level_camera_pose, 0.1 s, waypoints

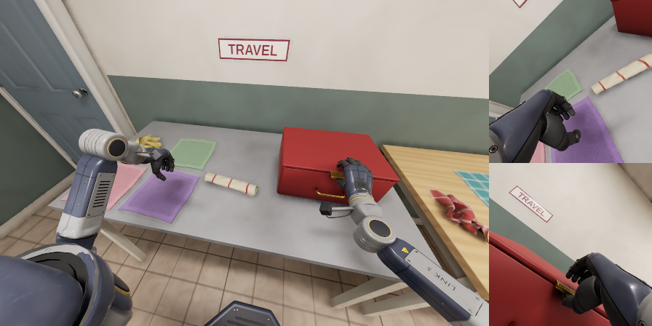R 339 418 404, 16 58 80, 11 -82 56, 28, tips 15 26 124, 21 69 125, 4 69 125, -12 70 122, -28 72 109. L -286 433 414, 0 100 0, -20 0 -98, 28, tips 15 -25 124, 21 -68 125, 4 -69 125, -12 -69 121, -27 -71 110. Base. Head 12 43. Camera 1406, 0 68 73, 100 0 0
R585605351516558580511418556028t500500500i500500500m500500500r500500500l500500500 L428608354500600500480500402028t500500500i500500500m500500500r500500500l500500500 B500500500 E500500

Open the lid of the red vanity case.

R585606351516557580511418556014t501508498m501500500r500499500 L428608354500600500479500402028r500500501 B500499500
